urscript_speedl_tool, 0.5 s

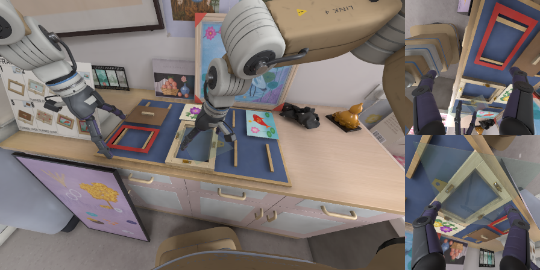R 0 340 297, -21 96 19, -82 -7 -56, 124, tips 0 -70 146, 0 71 147. L -260 298 282, 17 99 4, -17 -1 99, 126, tips 0 80 143, 0 -79 144. Base. Head -10 47. Camera 444, 0 73 68, 100 0 0

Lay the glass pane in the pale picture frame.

speedl(in_tool([-0.062, 0.096, 0.016, 0.14, 0.06, 0.54]), a=5) # right
rq_move(35) # right
set_thumb([0.000, 0.000, 0.000]) # right
set_index([0.000, 0.000, 0.000]) # right
speedl(in_tool([0.002, 0.000, 0.000, 0.00, 0.00, 0.00]), a=5) # left
rq_move(0) # left
set_thumb([0.000, 0.000, 0.000]) # left
set_index([0.000, 0.000, 0.000]) # left
set_base([0.000, 0.000, 0.000])
set_head([0.00, 0.00])
